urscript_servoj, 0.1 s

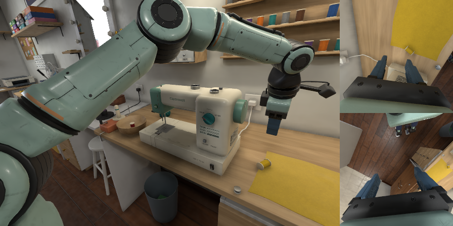R joints -22 -3 9 80 -20 107 24, 270 -170 493, 0 0 -100, 0 100 0, 94. L joints 19 42 16 63 -49 59 142, 553 385 169, 21 25 -94, -69 -65 -33, 51. Torso joints 329. Camera 183 -5 422, 10 92 -39, 99 -14 -9
servoj([-0.3775, -0.0445, 0.1557, 1.4026, -0.3569, 1.8682, 0.4268]) # right
rq_move(0) # right
servoj([0.3321, 0.7279, 0.2741, 1.1078, -0.8490, 1.0305, 2.4713]) # left
rq_move(117) # left
set_torso([0.329])

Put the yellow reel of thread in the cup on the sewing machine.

servoj([0.3493, 0.6909, 0.2460, 1.2469, -0.8348, 0.8534, 2.7174]) # left
rq_move(108) # left
